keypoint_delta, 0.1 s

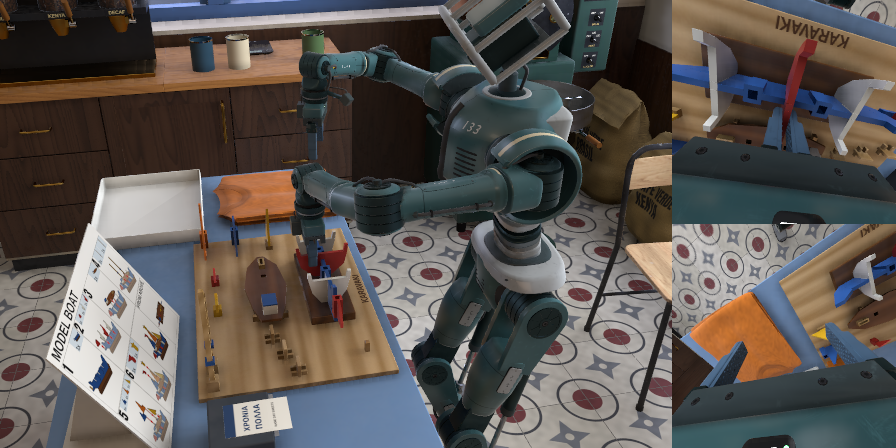R -59 694 1607, -1 100 -1, -11 -1 -99, 110. L -65 852 1310, 1 100 0, 20 0 -98, 7. Base. Camera 1809, -1 50 87, 100 1 0

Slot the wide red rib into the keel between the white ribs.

L500505500499500507501500493 B500500500
